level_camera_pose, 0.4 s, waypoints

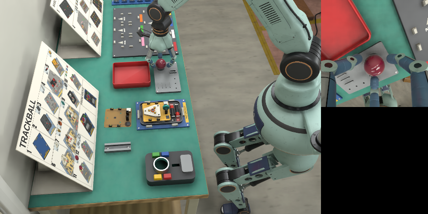R 6 927 996, 1 100 0, 83 -1 56, 53, tips 0 -35 146, 30 17 147, -30 17 147. Base. Camera 972, 0 78 63, 100 -1 0
R502732499501600500583499556053t500500500i500500500m500500500 B500500500

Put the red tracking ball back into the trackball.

R502736499501600500583499556054i500501500
